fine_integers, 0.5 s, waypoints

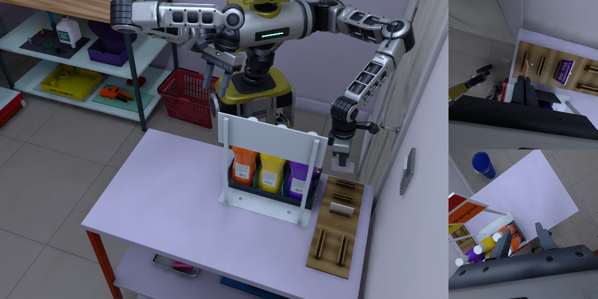R 298 -252 341, 19 -32 -93, -85 -53 1, 50. L 488 111 111, 9 14 -99, 80 -60 -1, 2. Base. Camera 1253 -517 1103, -67 21 -72, 30 96 0
29765,-25154,34069,25425,-14095,4854,4965,48781,11064,11075,-27211,-13689,-2179,197,0,0,0

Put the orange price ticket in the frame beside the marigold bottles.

29758,-25156,34060,25427,-14096,4858,4965,37573,8493,9767,-27602,-12830,-4586,0,1,3,1
